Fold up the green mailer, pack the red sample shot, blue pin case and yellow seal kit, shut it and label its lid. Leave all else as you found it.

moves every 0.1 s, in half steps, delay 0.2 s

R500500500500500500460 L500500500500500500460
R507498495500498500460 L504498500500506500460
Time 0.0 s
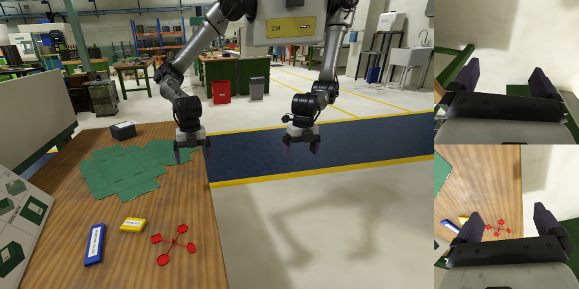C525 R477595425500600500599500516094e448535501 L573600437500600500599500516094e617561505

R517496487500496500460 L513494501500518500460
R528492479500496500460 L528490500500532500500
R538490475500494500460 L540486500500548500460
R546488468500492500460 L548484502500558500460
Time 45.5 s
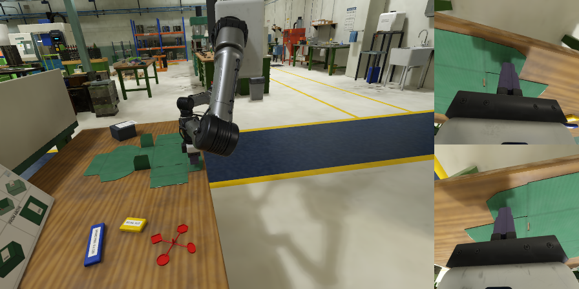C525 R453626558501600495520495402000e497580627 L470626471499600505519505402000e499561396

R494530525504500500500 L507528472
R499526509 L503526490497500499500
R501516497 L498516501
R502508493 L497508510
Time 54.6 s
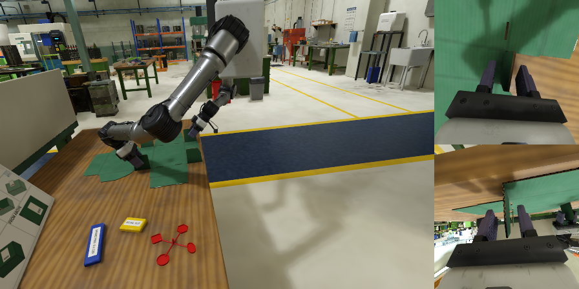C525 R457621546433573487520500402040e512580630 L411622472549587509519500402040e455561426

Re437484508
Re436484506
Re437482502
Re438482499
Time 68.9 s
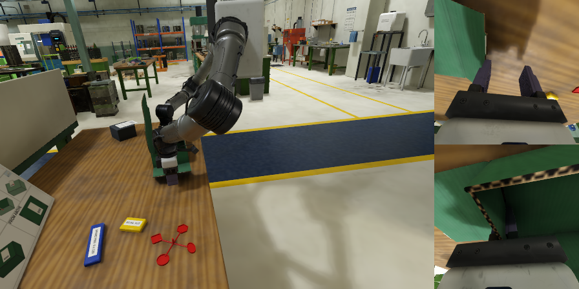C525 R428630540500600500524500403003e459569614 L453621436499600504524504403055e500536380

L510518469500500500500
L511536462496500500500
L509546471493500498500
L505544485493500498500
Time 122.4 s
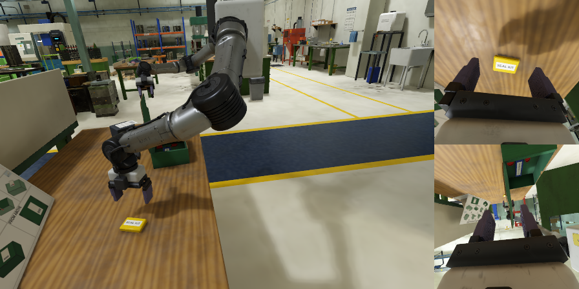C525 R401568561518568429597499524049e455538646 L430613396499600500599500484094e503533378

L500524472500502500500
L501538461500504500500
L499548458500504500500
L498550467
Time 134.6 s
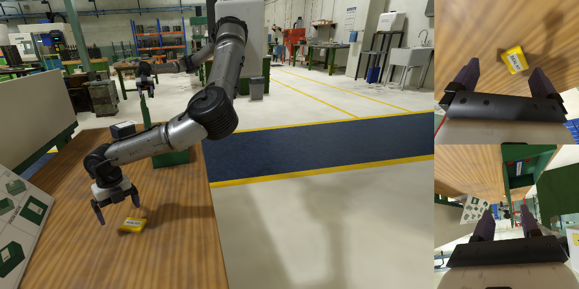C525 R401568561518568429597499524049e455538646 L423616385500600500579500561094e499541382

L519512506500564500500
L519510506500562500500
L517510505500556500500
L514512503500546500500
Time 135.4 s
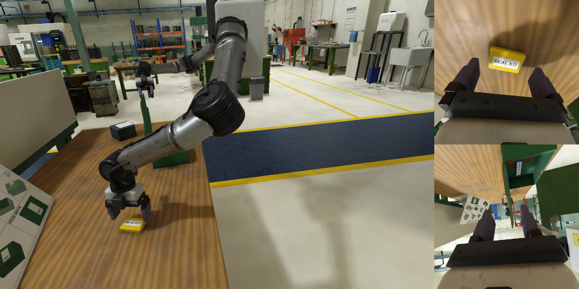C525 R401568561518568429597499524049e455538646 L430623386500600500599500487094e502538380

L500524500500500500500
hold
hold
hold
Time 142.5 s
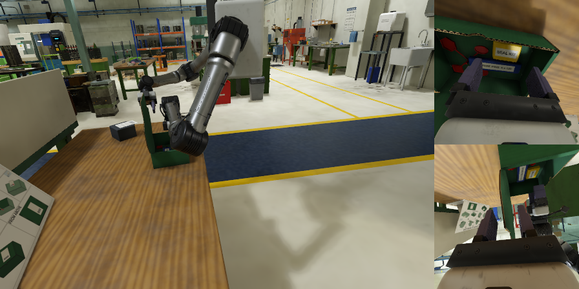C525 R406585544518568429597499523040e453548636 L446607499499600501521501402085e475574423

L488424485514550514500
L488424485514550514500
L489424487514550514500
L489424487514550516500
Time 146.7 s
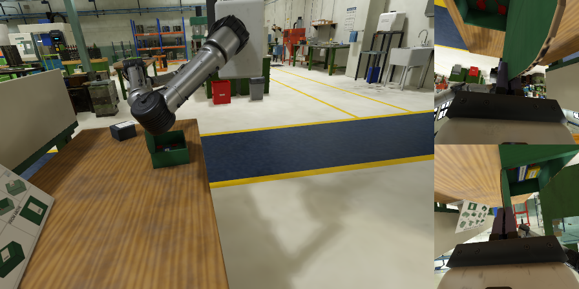C525 R406585544517568429597499523002e453548636 L415561505485585551403497477003e454547411

L517506500487500545500
L519508499485500552500
R501500502501500497500 L517512500486498554500
L517514500486498554500
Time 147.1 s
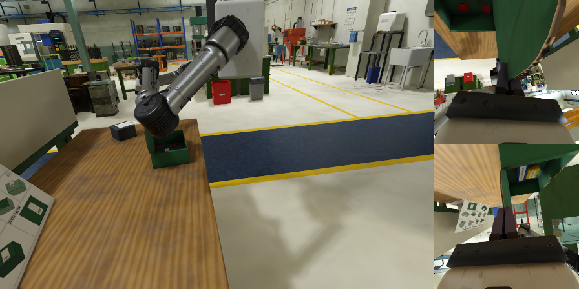C525 R406585543517568429597500523002e453549636 L418562506461580545408468478003e457549410

L515516501486498554500
L515518501485498552500
L513518500485498552500
L511520500485498552500
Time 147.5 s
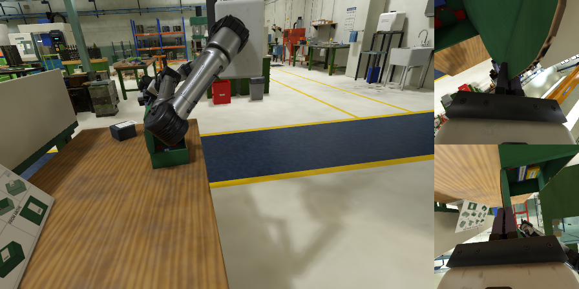C525 R406585543517568429597500523002e453549636 L422564507431562538429431483003e463556410

L508522499486498554500
L506522500486496554500
L504522499487496552500e538526505
L504522499487496552500e530522506
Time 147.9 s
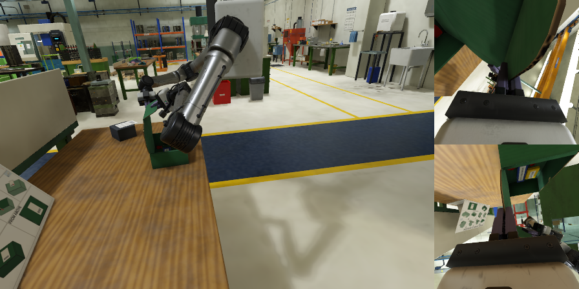C525 R406585543517568429597499523002e453549636 L425568507412532534463408491003e472564411

L501522497485496552500e526520507
L499522498487496552500e521518511
L497522497487496552500e511516513
L495520498488494549500e504514516
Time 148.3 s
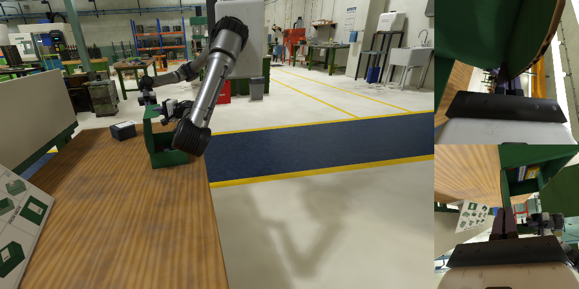C525 R406585543517568429597499523002e453549636 L425573508406498533502400500003e479568411

L494518496488494543500
L494514496492496535500
L495508498495496521500
hold
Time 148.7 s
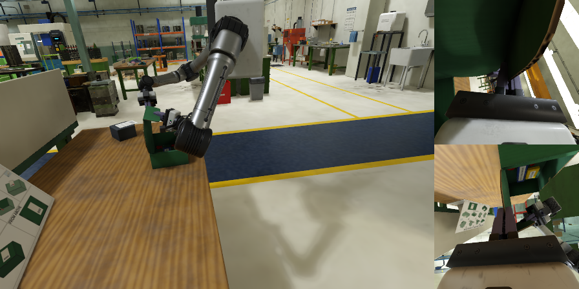C525 R406585543517568429597499523002e453548636 L425577507411469534536407508003e480570414

hold
L499498498501496502538
hold
hold
hold
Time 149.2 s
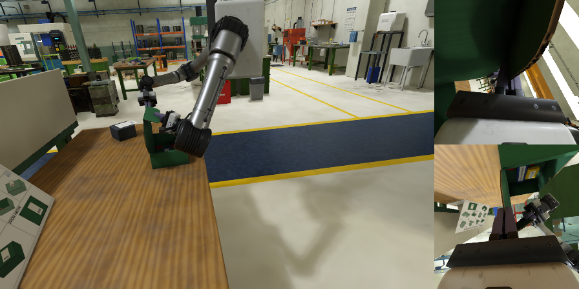C525 R406585543517568429597499523002e453548636 L425578507413464535541409509003e480571415

hold
L504502499499498498500
L516498492502500489500
L534494481505500479500
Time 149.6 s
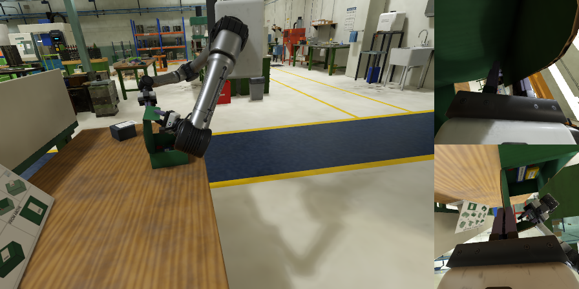C525 R406585544518568429597499523002e453548636 L424577507413464533542410510032e480571415

L558494468508500465500
L571494457511496453500e550478450
R500500500 L554502438510488452500e545472449
L524514421506478453500e537466450
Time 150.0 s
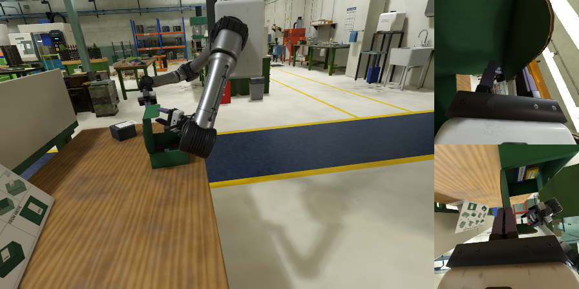C525 R406585544518568429597499523002e453548636 L431576503408477532526404506041e486569409

L501524404500470455500e527460452
L487530394498464454500e518456455
L483534389498462454500e510454458
L482534387498462454500e504448458
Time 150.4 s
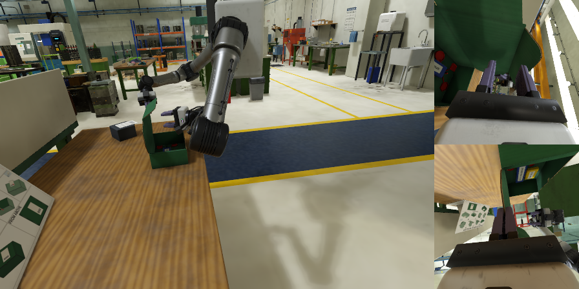C525 R406585544518568429597499523002e453548636 L438579486402511517490401503041e494562398

L483532391501464451500
L483526402507470449500
L484514427516482451500
L486502456528496455500
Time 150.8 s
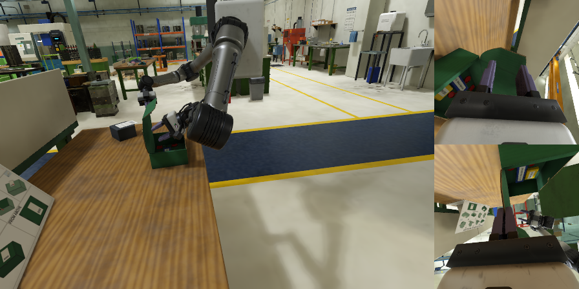C525 R406585544518568429597499523002e453548636 L435586462411545491455411496041e495550389

L488490485540508459500
L488482502546514464500
L491478510550516467500
L491476510550518467500
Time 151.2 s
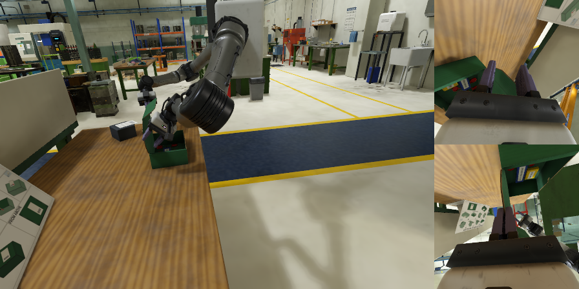C525 R406585544518568429597499523002e453548636 L431587452432574499428434479041e495533380

L491476510547516470500
L491478510543514473500
L493480509540514475500
L492478507538514475500
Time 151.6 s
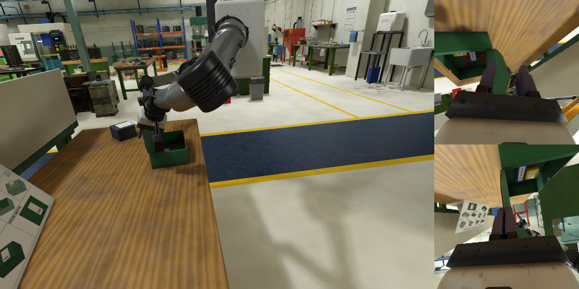C525 R406585544518568429597499523002e453548636 L429582453454582534412463470041e497520375

L492478507538512475500
L492486512533512479500
L492498520527510481500
L493516532517506487500
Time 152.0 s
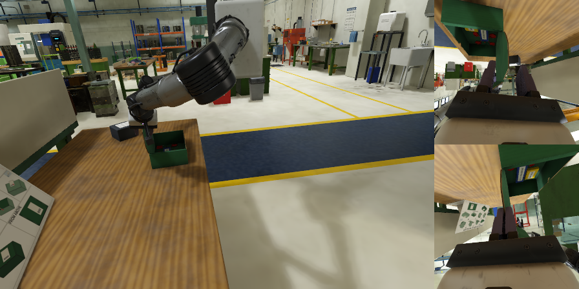C525 R406585544518568429597499523002e453548636 L427577455474575560405489472041e497516375

L492534541507502495500
L492538541
L491532533
L494518519500500500500
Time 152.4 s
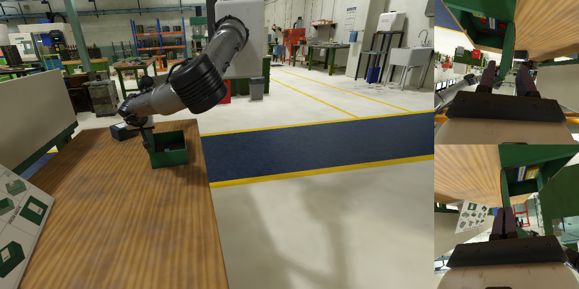C525 R406585544518568429597499523002e453548636 L425580461483568571403501476041e491523377

L499508509
L501504502
hold
L500500500
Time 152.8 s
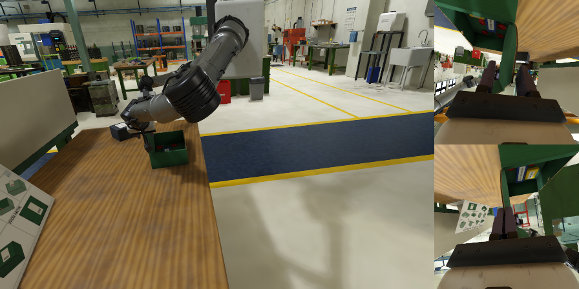C525 R406585544518568429597499523002e453548636 L424585466483568571403501476041e488528380

hold
L501498497
L503486486
L508470469
L510460458
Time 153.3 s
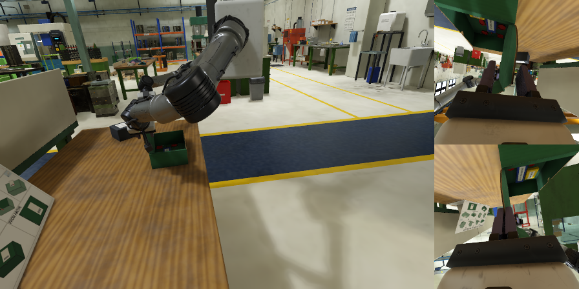C525 R406585544518568429597499523002e453548636 L424585466483568571403501476041e488528380

L509458456
L500474472501504502500
L491494493500506504500
L485518518499504503500
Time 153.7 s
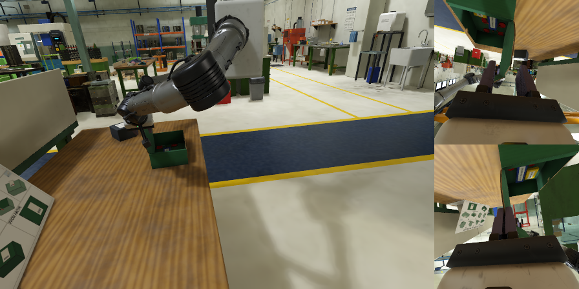C525 R406585544518568429597499523002e453548636 L426576457483568571403501476041e494520376

L488536536e468532516
L490540542
L492532535
L497520520500500500500
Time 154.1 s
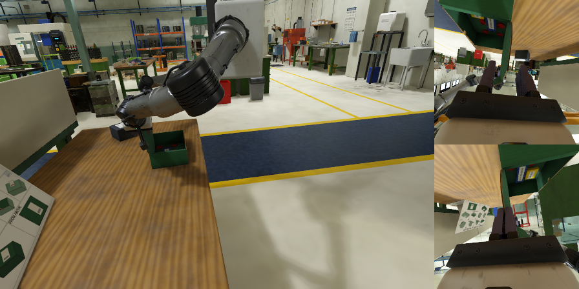C525 R406585544518568429597499523002e453548636 L423581462484568571402500479041e490524378

L499508509
L499504503
hold
hold
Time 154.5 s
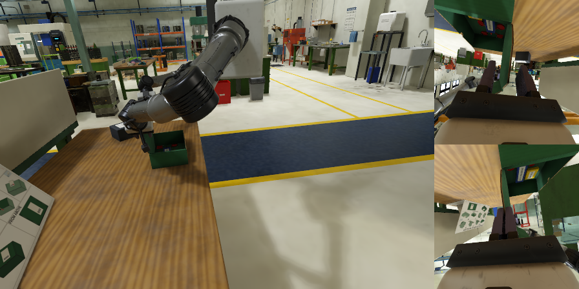C525 R406585544518568429597499523002e453548636 L423585466484568571402499479041e487528380

hold
L500498500500500500460
hold
L500500500
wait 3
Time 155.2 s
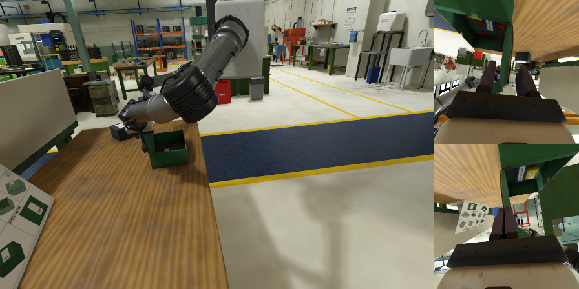C525 R406585544518568429597499523002e453548636 L422585466484568571402499479041e487528380

hold
hold
hold
hold
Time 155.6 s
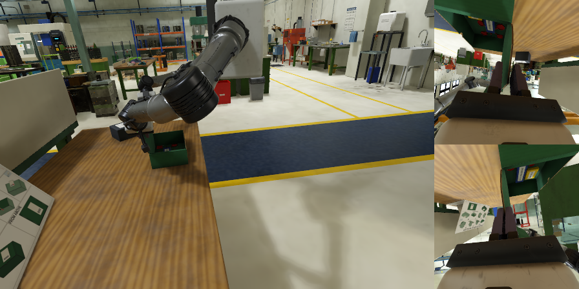C525 R406585544518568429597499523002e453548636 L422585466484568571402499479014e487528380

hold
hold
R502500499500504500500 L500500500500498500500
R508500497499512503500 L503500501500492500500
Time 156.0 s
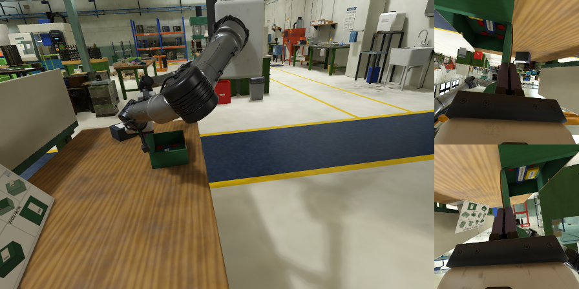C525 R406585544518568429597499523002e453548636 L423585466485568571402500479002e487528380

R512500498499522503500 L507500502501482502500
R516500498500532500500 L512500504500470500500
R518500498500540500500 L515502507500462500500
R518500498500544500500e527496528 L517502511500458500500e528512496
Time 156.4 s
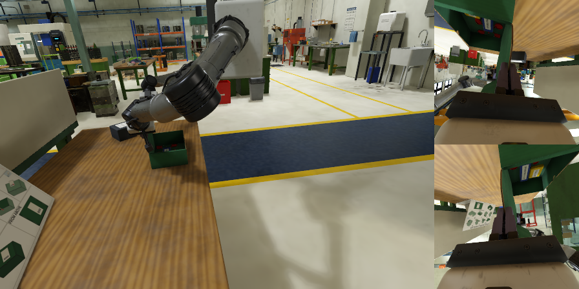C525 R407585544508568427599500511002e456549638 L423585466477568570405499469002e488527380

R518502496500546500500 L517502513499454498500e535532502
R519500495500548500500 L514502516499452498500e535548508
R521502492499550498500 L514502516500450500500
R519502489499552498500 L513502519500446500500e534580530
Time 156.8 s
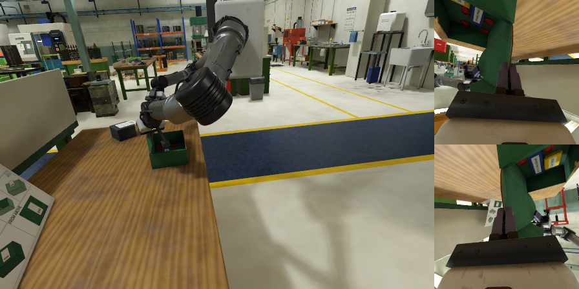C525 R411585543483568429597501477002e462549644 L427585468456568559420499440002e494529379

R520502486500556500500 L511502519500442500500e534598545
R520502484500558500500 L508502523500442500500
R516502481500558500500 L506502523500442500500
R512500481500558500500 L504502522500442500500
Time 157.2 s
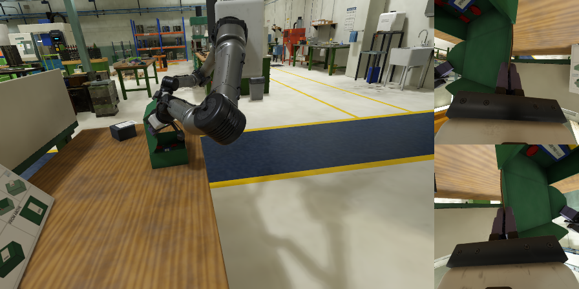C525 R415585542455568442580500439002e471558643 L430585471435568535452499412002e503545384

R511500479499558498500 L502502523501442497500
R509502479499556498500 L500502523502442499500
R508502480500554500500 L498502522500444500500e493582609
R508502482499550503500 L499504522499452503500e493560596
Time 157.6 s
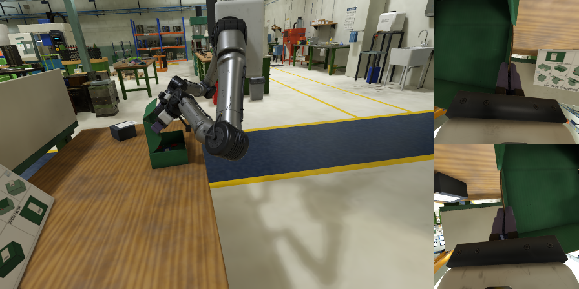C525 R418585538434568467545500411002e479575627 L431585476427568504495500400002e506569403

R510504486496542508500 L505506519501460508500e504544580
R518510491495530517500 L514510516498470518500e521528552
R527514499492520524500 L522514513496480525500
R533518503492510531500 L529520510495490532500
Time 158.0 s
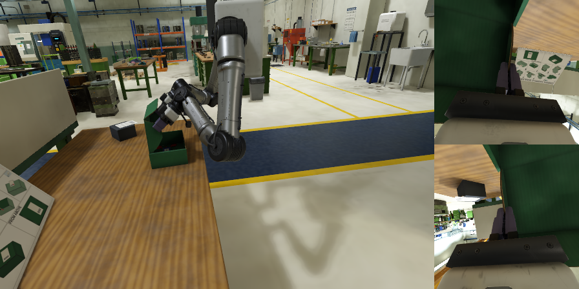C525 R420585534423564491512499401002e485585610 L432585480426564478529501404002e506583424

R534522505492504537500 L533524509492496537500
R533528509493498539500e553496540 L534528507490502538500
R531528510493494539500e544492544 L534532505490506538500
R525528510497492537500e535490538 L531532503488508536500
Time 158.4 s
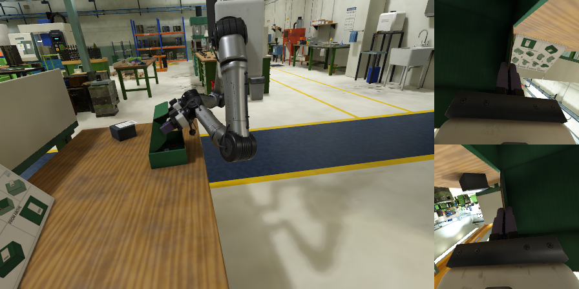C525 R427590535409542493506495400002e497587611 L438590482414542470535505406002e516585426

R521526509500490534500 L526530501486510531500
R516522509501490525500 L519524499487510524500
R511516507502492518500 L513518500491508516500
R505508502503494509500 L508512499495506508500
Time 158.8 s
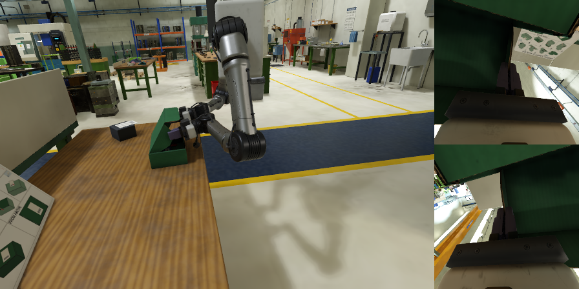C525 R433596537402515485515496401002e505585620 L444596482405515474527504404002e523582421

hold
hold
R500500500 L501502502499500498540
L500500500499500498540
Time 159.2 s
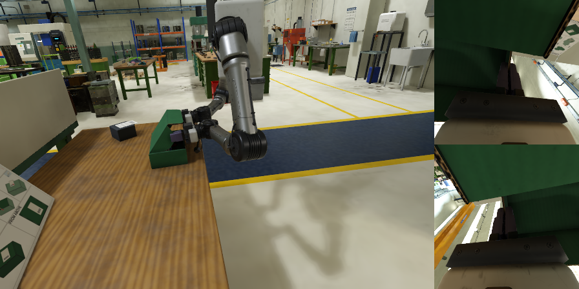C525 R434597538402508482518498402002e506584622 L445597482403508477523502403002e523580419

L500500500501500497540
L500500500502500499540
L500500500500500500540
L502500499500498500540
L519498495500498500540e505494492
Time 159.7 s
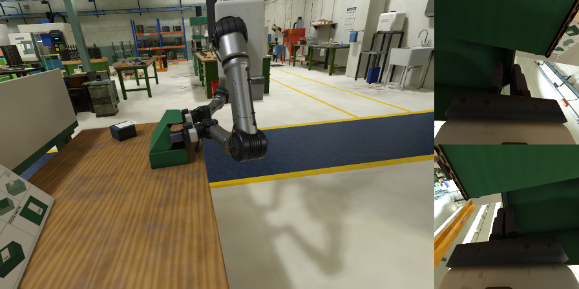C525 R434597538402510482518498402002e506584623 L445597482403509477523503403022e523580419

R500500500 L540498487500500500535e518486480
L561496480e535480474
L570496476499500498500e540474470
L547490470498504494500
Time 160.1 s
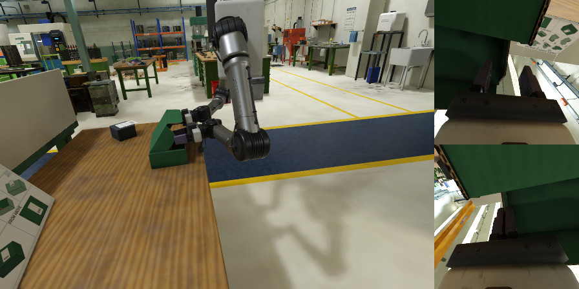C525 R434597538402510481518498402002e506584623 L451597480403509477524502403058e525579417

L512486464496514489500
L471478451492526479500
L446470441492536471500
L436466436491540469500
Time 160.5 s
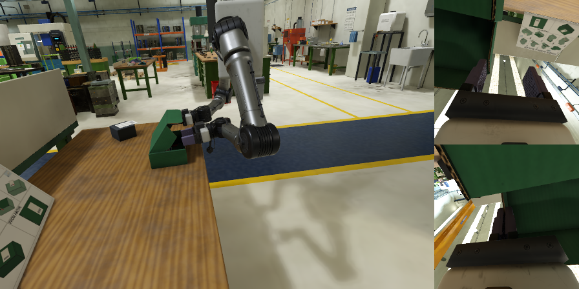C525 R434597538402510481518498402002e506584623 L459595474403515484516499401070e530571408

L437466434490542467500
L437464434489544466500
L440464435489544466500
L448468445490538467500
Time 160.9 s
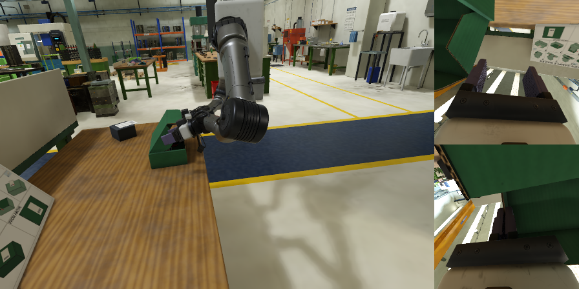C525 R434597538402510481518498402002e506584623 L445587460408538511484491402070e517547385

L456474456491534469500
L465478475490532472500
L475480496487528477500
L484484514485526478500
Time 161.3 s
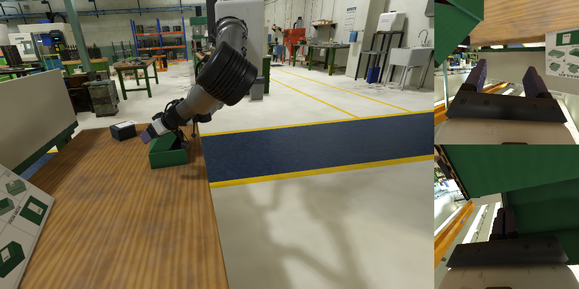C525 R434597537402510481518498402002e506584623 L433581448426560531455491411070e507517374

L490488531485528476500e468514505
L502490563478530474500e444544514
L512492591473532474500
L517496604471532474500
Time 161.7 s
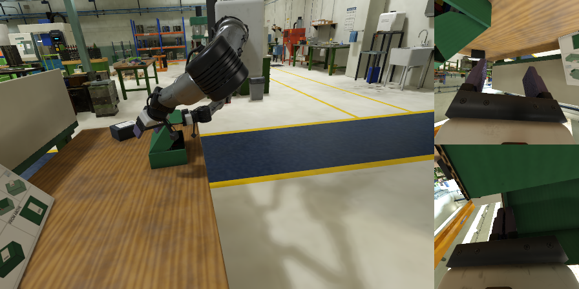C525 R434597537402510482518498402002e506584623 L430577453445575537436490424070e503514373

L520496606470530477500
L519494604470530477500
L519494604470530477500
L517494603470528477500
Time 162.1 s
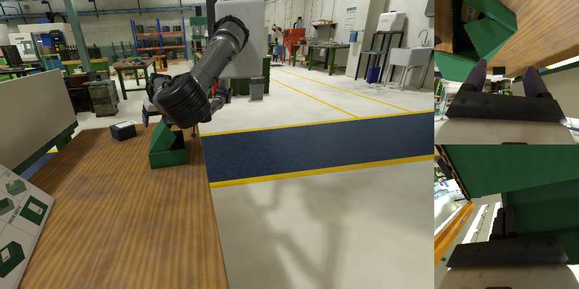C525 R434597537402510482518498402002e506584622 L434576475469591529418489444070e482533384

L517494603470528477500
L517494598473528478500e386512630
L515498588475524479500e397480615
L510512562482518485500e428470582
